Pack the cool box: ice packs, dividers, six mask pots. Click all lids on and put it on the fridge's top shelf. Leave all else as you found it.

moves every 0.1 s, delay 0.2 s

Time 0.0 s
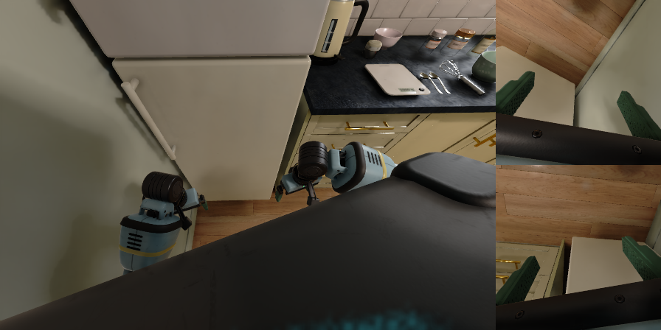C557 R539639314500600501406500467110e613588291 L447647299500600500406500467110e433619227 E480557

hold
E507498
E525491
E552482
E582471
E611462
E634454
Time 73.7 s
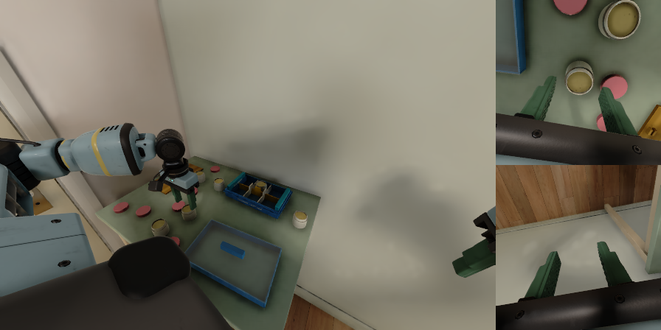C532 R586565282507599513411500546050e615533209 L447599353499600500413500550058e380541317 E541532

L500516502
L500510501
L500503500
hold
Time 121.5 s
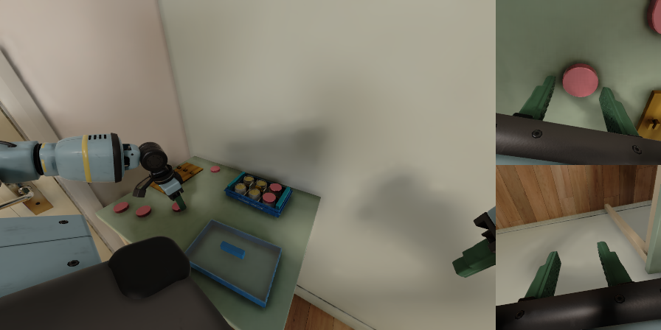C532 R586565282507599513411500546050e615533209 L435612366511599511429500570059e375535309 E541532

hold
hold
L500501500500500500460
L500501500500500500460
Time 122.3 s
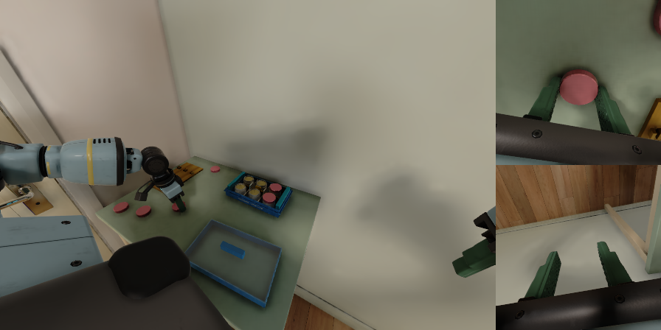C532 R586565282507599513411500546050e615533209 L434615366511599510428500570047e375536310 E541532

L502472500
L510462501
L521462502500498500500
L536477504500497500500
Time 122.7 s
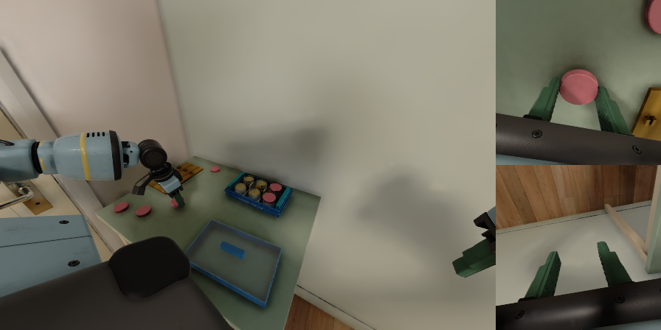C532 R586565282507599513411500546050e615533209 L435607366511599511428500570047e374535309 E541532

L548493506500496500500
L553501507500495500500
L553502506500495500500
L553502505500495500500e540529534
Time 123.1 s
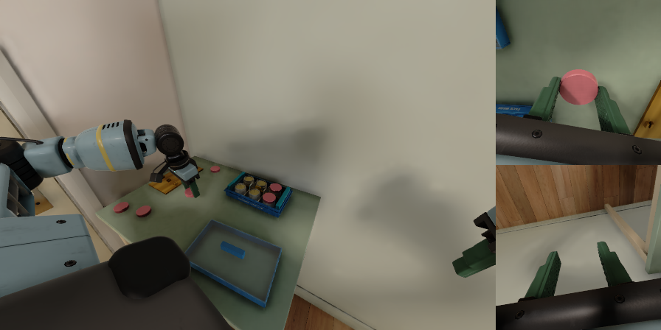C532 R586565282507599513411500546050e615533209 L452598368510599511425500566047e380541317 E541532

L553501505500496500500
L553500506500496500500
L552502506500495500500
L552502506501495500500
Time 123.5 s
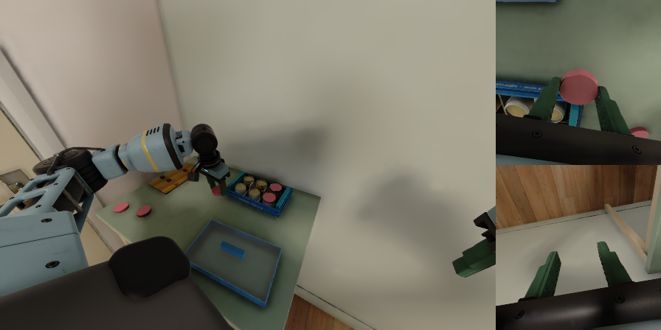C532 R586565282507599513411500546050e615533209 L475599370509599511421500561047e397554332 E541532

L552501506501496499500
L546501505500496499500
L536501504500497500500
L520501502
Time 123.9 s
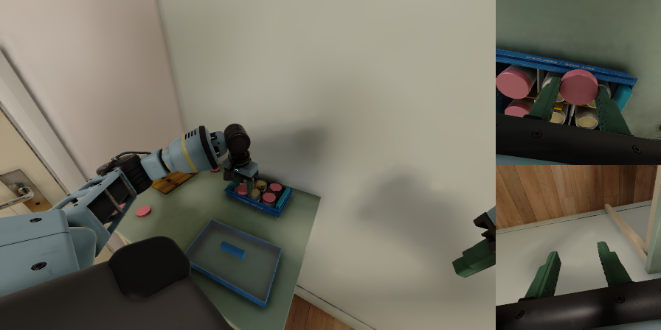C532 R586565282507599513411500546050e615533209 L498599373508599512416500555047e419562341 E541532

L506500500
hold
hold
hold
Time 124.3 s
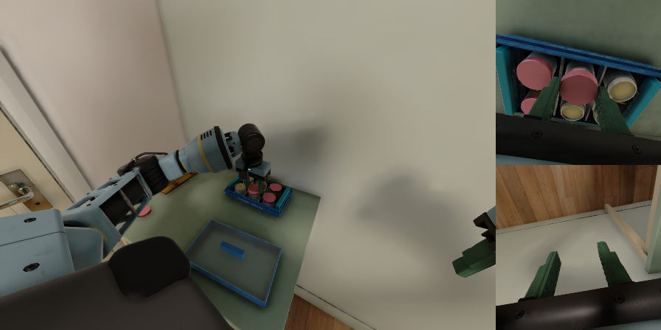C532 R586565282507599513411500546050e615533209 L506599373508599512415500553047e430563343 E541532

hold
L501506504501499499500
L503511507
L502513505501500499500
L501512502
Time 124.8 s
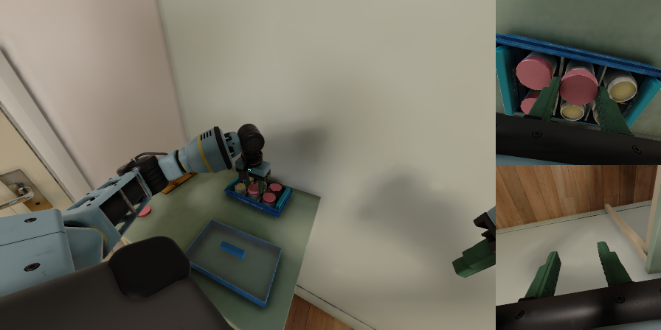C532 R586565282507599513411500546050e615533209 L506600374508599513415500553047e429564343 E541532

L500512501
L500514501
L500516501e499502499
L500519501
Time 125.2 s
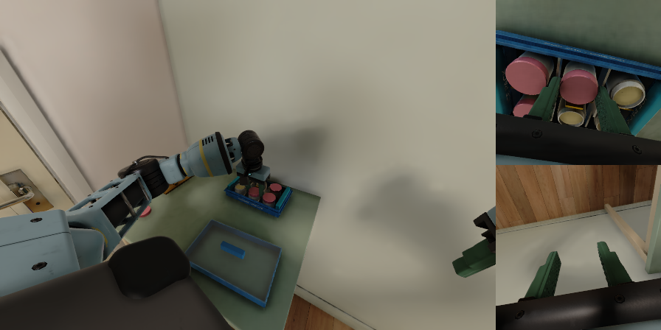C532 R586565282507599513411500546050e615533209 L506605376509599514415501553047e429566343 E541532

L500520501
L500518501
L500510501
L500502500
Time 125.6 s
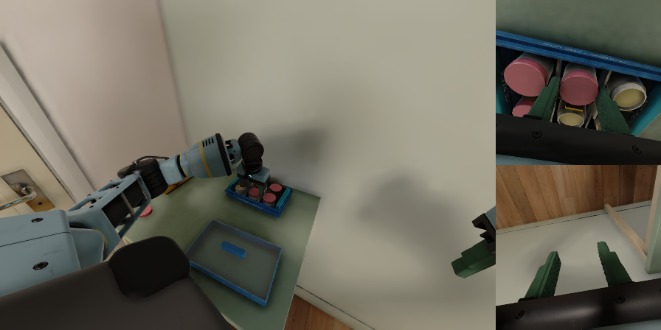C532 R587565282507599514411500546050e615534210 L507606376510598515415501553048e429566344 E541532

L500495500
L500489500
L500489500
hold
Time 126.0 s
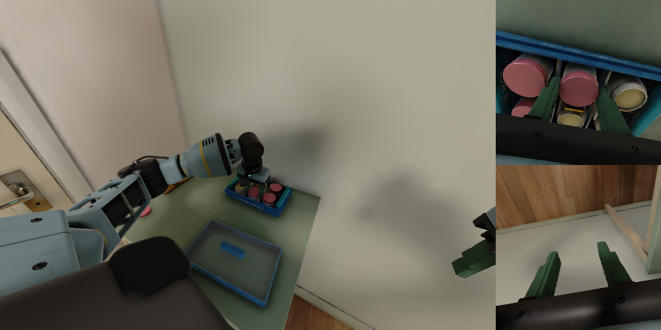C532 R586565282507599513411500546050e615534209 L506606375509599514415501553047e429565343 E541532

hold
hold
L500506499
L500511499500501501500
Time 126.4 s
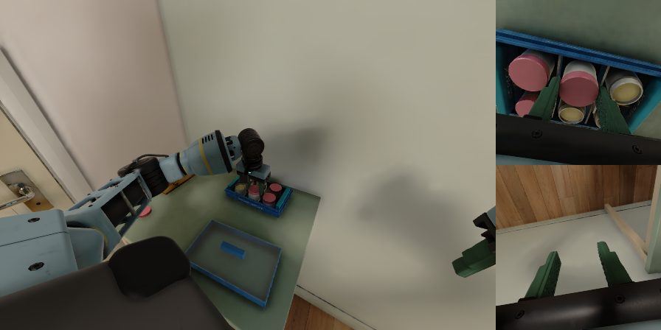C532 R586565282507599513411500546050e615534209 L506603376509599514415501553047e429565343 E541532

L499509499
L500504500499500500510
L500502500499500500507
L500502500500500500500
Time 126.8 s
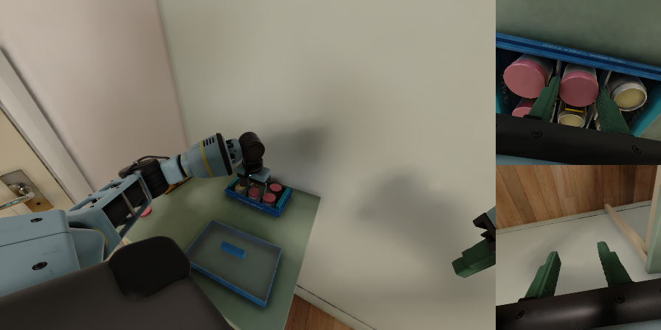C532 R586565282507599513411500546050e615534209 L506606375509599513416500554047e429566343 E541532

hold
hold
L500495500
L498489500
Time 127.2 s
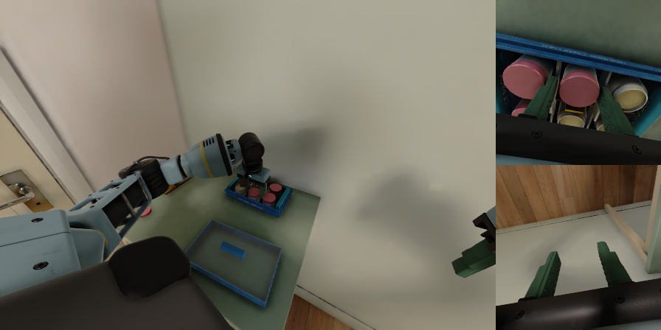C532 R586565282507599513411500546050e615534209 L506607375509599513416500554054e429566343 E541532

L492482499
L482480497
L466486495500499500500
L453495493500499500506
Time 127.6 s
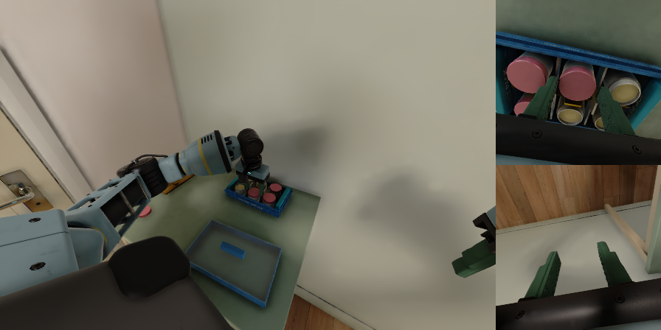C532 R586565282507599513411500546050e615534209 L505602375509599513416500554054e428564343 E541532

L447499492
L446500492499500501500
L446500492499499501500
L447499492
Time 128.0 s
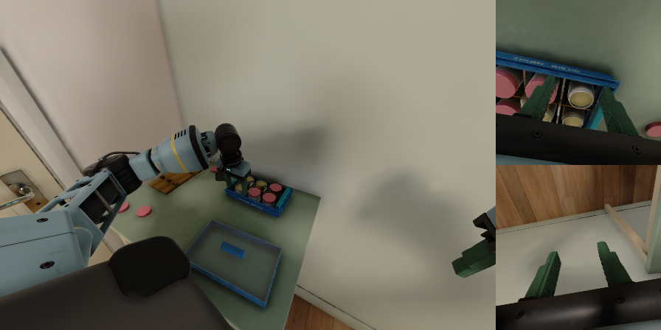C532 R586565282507599513411500546050e615534209 L486599372509599514415500553060e410560338 E541532

L446499491
L446500491
L446500492500499500500
L447499492e468470461
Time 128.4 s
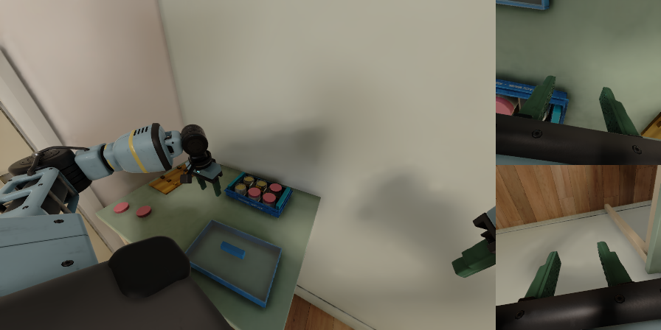C532 R586565282507599513411500546050e615534209 L463599369508599513414500552060e389549326 E541532

L447499492499499501500e474474462
L447499492e479474462
L446500492e482475461
L446499492500499500500e485480462
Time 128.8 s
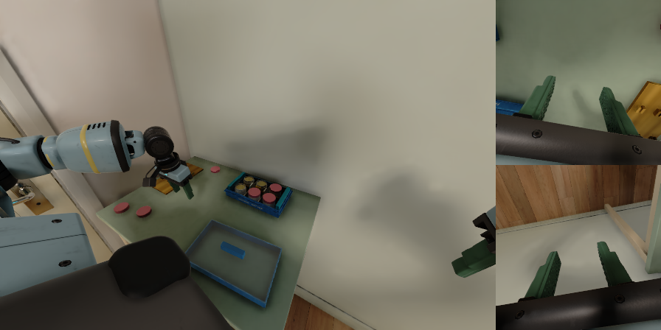C532 R586565282507599513411500546050e615534209 L439599365508599513414500551060e375535310 E541532

L447502492
L450507493
L465517495
L482525497
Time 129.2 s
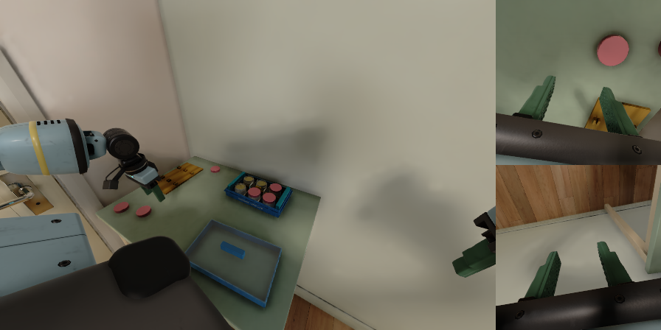C532 R586565282507599513411500546050e615533209 L415599362508599513413501550060e368526293 E541532

L493518499
L499506500
hold
hold
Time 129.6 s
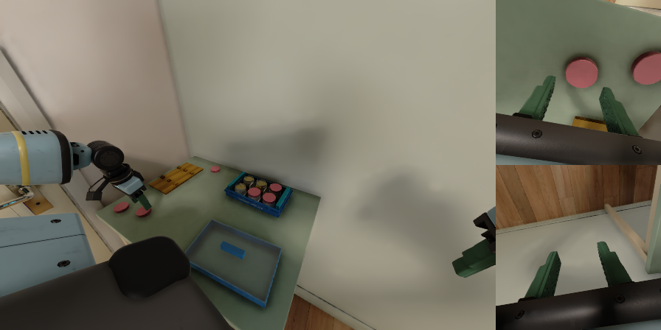C532 R586565282507599513411500546050e615534209 L405607360508599513413501550060e367525289 E541532

L499509501500499501500
L498519501
L498521500
L499518500
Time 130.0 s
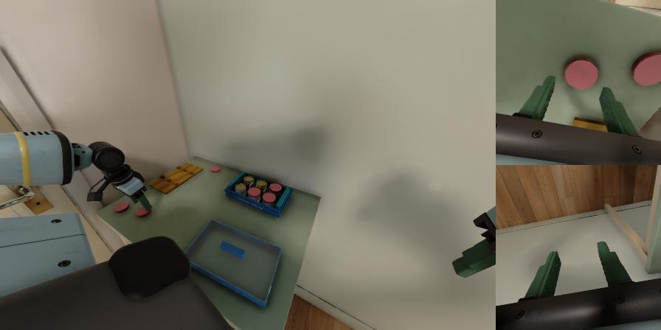C532 R586565282507599513411500546050e615534209 L405608360507599513413500549060e367525290 E541532

L499510500
hold
hold
L500502500500500500460
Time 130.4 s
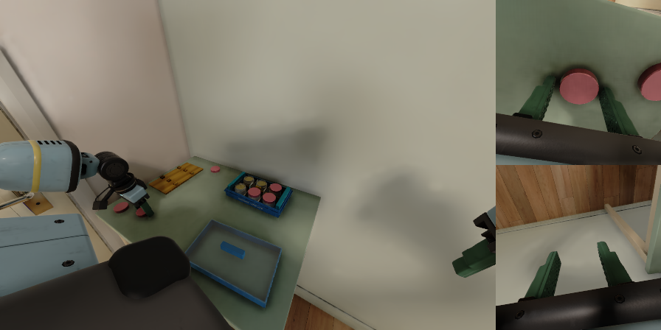C532 R586565282507599513411500546050e615534209 L404615360507599513413500549060e368526292 E541532

L500502500500500500460
L499501501501500501460
L498501501500500501490
L499499501500500500490
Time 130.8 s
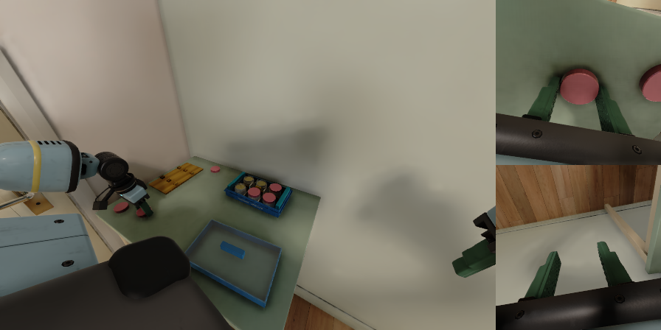C532 R586565282507599513411500546050e615534209 L405615360507599513413500549047e368526292 E541532

L500486500500500500490e497500493
L502470500
L512462503
L525464506
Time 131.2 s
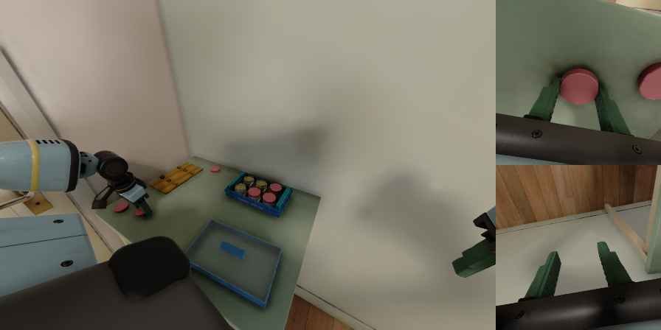C532 R586565282507599513411500546050e615534209 L404613360507599513413500549046e367526291 E541532

L539478510
L549494513500501500500
L554501514
L555502514e517527541
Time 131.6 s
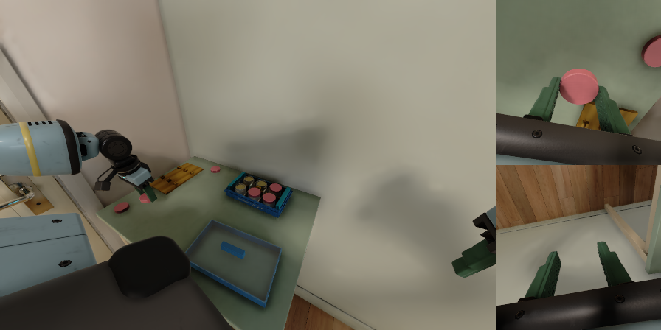C532 R586565282507599513411500546050e615534209 L414599363507599513413500549046e368526294 E541532

L554502514
L554501514501501500500
L554502514
L554501514
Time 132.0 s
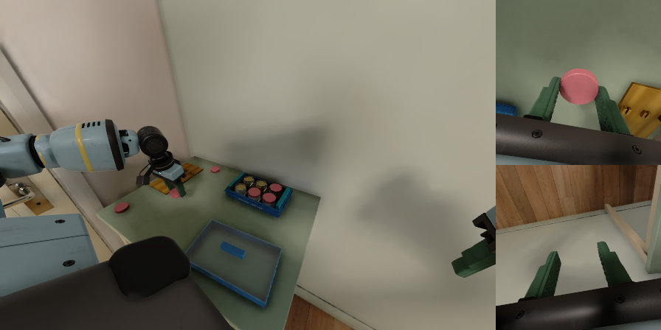C532 R587565282507599513411500546050e615534209 L438599369507599513413500550046e376537312 E541532

L554501514
L553501514500501499500
L553501514
L554502513
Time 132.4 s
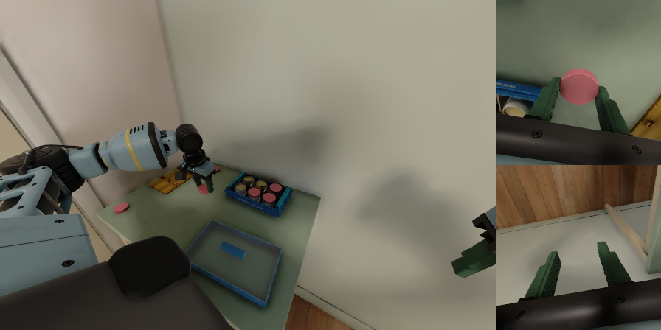C532 R586565282507599513411500546050e615534209 L462600375507599513414499551046e392551329 E541532

L554502513e552514522
L554501514501501500500
L554500514
L553501513500501500500
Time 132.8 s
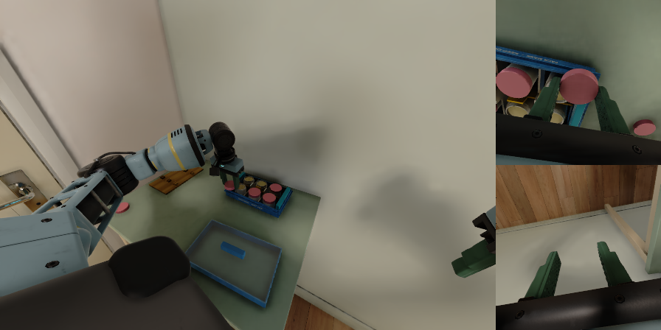C532 R586565282507599513411500546050e615534209 L486600381507599512414500551046e414561340 E541532

L547502512
L538501510
L522501506
hold
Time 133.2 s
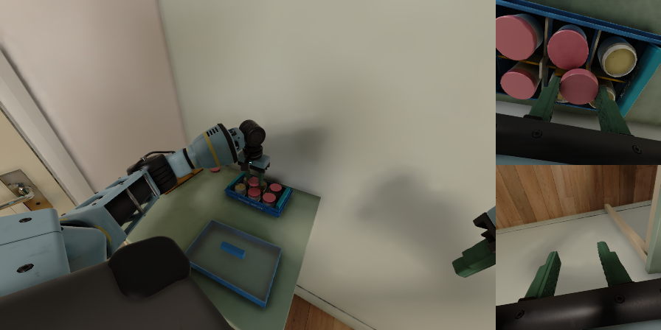C532 R586565282507599513411500546050e615533209 L508600386507599512415500553046e438563344 E541532

hold
hold
hold
hold
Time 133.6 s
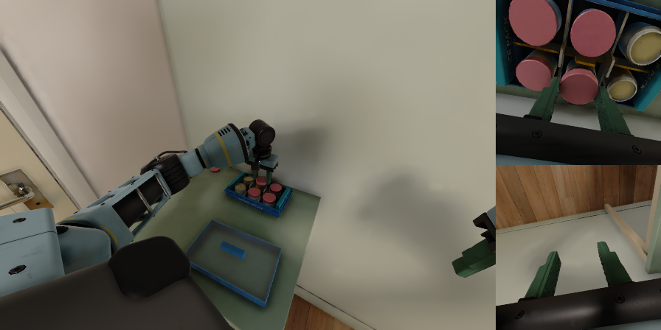C532 R586565282507599513411500546050e615534209 L514600388507599513415499553046e444563345 E541532

L501504503
L501509506500500499500
L501512505
L500512502
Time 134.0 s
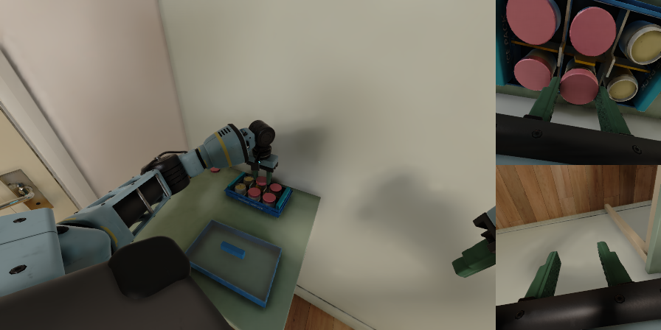C532 R586565282507599513411500546050e615534209 L515601389507599513415500553046e444563345 E541532

L500512500
L500516501501500500500
L501516501
L500521501
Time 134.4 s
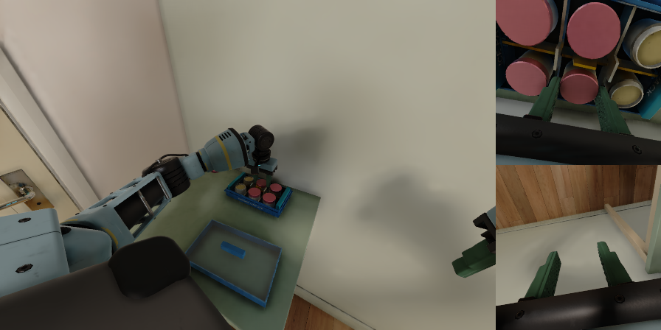C532 R586565282507599513411500546050e615534209 L515605390509599513415501553047e444565345 E541532

hold
hold
L500514501
L500507501
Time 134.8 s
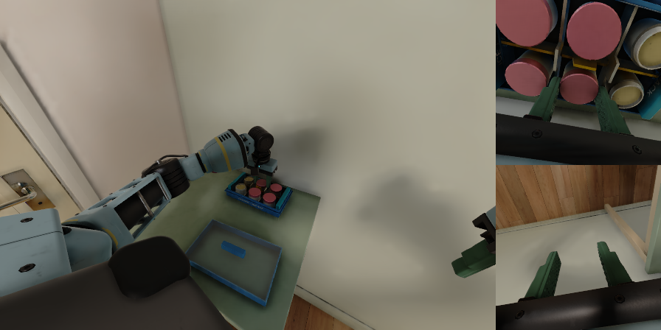C532 R587565282507599514411500546050e616534210 L515605390509599515415500552046e444566345 E541532

L500500501
L500494500e501493502
L500493500
hold
